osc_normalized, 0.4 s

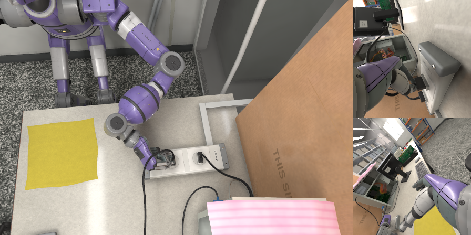R 543 -129 271, 14 96 -25, 94 -21 -26, 96, tips 15 -12 123, 21 106 124, 4 106 125, -13 107 122. L 622 372 72, 1 91 -42, -100 0 -1, 0, tips 13 -37 124, 16 -57 126, 6 -44 69, -10 -41 62. Camera 852 292 958, -39 13 -91, 14 99 8

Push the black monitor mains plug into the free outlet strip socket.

[0.000, 0.000, 0.000, 0.000, 0.000, 0.000, -1.00, 0.000, 0.000, 0.000, 0.000, 0.000, 0.000, 0.000, 0.000, 0.000, 0.000, 0.000, 0.000, -0.005, -0.006, -0.084, 0.000, 0.000, 0.000, 1.00, 0.000, 0.000, 0.000, 0.000, 0.000, 0.000, 0.000, 0.000, 0.006, 0.000, 0.002, 0.006]
